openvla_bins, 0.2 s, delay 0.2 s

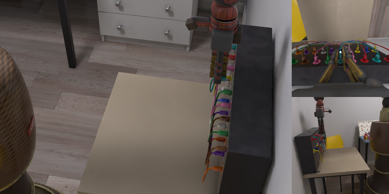R 199 -61 1228, 4 69 73, 18 -72 67, 12. Camera 1878, -1 -69 -73

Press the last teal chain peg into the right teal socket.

132 129 127 128 126 126 0
